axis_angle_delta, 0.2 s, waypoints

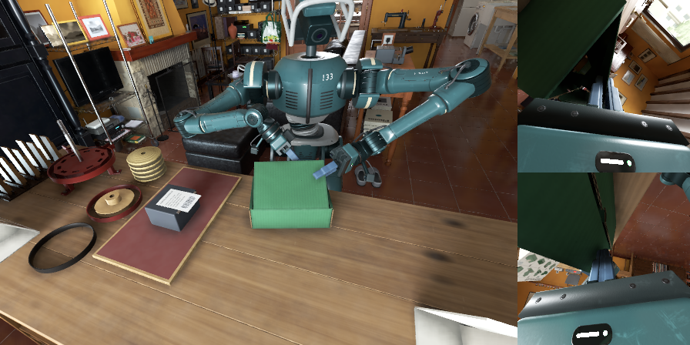R 388 -20 977, 18 67 -72, -94 -10 -33, 0. L 450 34 977, 52 -81 -26, 48 3 88, 7. Base. Camera 1078 -11 1450, -79 -17 -59, -16 98 -6

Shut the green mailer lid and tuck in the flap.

right position: 0.1 0.0 -1.7; rotation: 0.03 -0.61 -0.79 0.5; gripper: 0.0
left position: -0.9 -0.1 -1.5; rotation: 0.07 -1.00 -0.07 7.9; gripper: 0.0
base: 0.0 0.0 0.0
